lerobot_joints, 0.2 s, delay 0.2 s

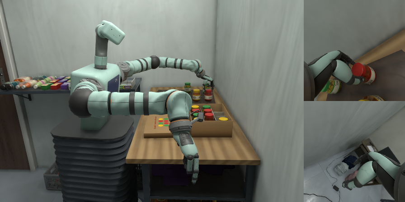R joints 74 91 -64 81 94 -99 113, 531 -584 142, 0 0 -100, 33 -94 -1, 38, tips 12 5 104, 13 73 105, 5 37 62. L joints 74 79 -66 74 89 -64 59, 632 485 88, 1 0 -100, -93 -37 0, 24, tips 13 -14 105, 13 -65 106, 5 -36 61. Torso joints 211. Base. Camera 543 -1170 546, -18 93 -31, 98 17 -4
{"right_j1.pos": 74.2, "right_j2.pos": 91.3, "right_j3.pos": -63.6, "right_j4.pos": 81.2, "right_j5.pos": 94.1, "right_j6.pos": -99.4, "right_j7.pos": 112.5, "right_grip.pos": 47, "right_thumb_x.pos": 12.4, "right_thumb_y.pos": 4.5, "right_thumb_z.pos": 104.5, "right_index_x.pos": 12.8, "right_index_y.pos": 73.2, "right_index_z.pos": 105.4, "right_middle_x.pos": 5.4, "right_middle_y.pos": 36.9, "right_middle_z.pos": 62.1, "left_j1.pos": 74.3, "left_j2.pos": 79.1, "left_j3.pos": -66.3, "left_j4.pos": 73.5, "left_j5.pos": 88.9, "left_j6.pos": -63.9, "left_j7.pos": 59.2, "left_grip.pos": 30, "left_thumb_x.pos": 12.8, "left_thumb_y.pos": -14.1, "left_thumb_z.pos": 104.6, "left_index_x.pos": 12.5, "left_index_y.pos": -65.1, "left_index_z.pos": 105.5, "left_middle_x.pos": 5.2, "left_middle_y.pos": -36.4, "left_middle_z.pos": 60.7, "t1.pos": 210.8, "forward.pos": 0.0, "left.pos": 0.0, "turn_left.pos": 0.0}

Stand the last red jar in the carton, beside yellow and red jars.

{"right_j1.pos": 74.2, "right_j2.pos": 91.4, "right_j3.pos": -63.6, "right_j4.pos": 81.3, "right_j5.pos": 94.1, "right_j6.pos": -99.3, "right_j7.pos": 112.5, "right_grip.pos": 48, "right_thumb_x.pos": 12.4, "right_thumb_y.pos": 4.9, "right_thumb_z.pos": 104.5, "right_index_x.pos": 12.8, "right_index_y.pos": 72.6, "right_index_z.pos": 105.4, "right_middle_x.pos": 5.4, "right_middle_y.pos": 37.0, "right_middle_z.pos": 61.7, "left_j1.pos": 75.5, "left_j2.pos": 79.7, "left_j3.pos": -65.8, "left_j4.pos": 73.8, "left_j5.pos": 90.1, "left_j6.pos": -65.8, "left_j7.pos": 59.2, "left_grip.pos": 11, "left_thumb_x.pos": 13.8, "left_thumb_y.pos": -34.1, "left_thumb_z.pos": 99.6, "left_index_x.pos": 14.6, "left_index_y.pos": -44.1, "left_index_z.pos": 100.5, "left_middle_x.pos": 5.2, "left_middle_y.pos": -36.4, "left_middle_z.pos": 56.7, "t1.pos": 210.8, "forward.pos": 0.0, "left.pos": 0.0, "turn_left.pos": 0.0}
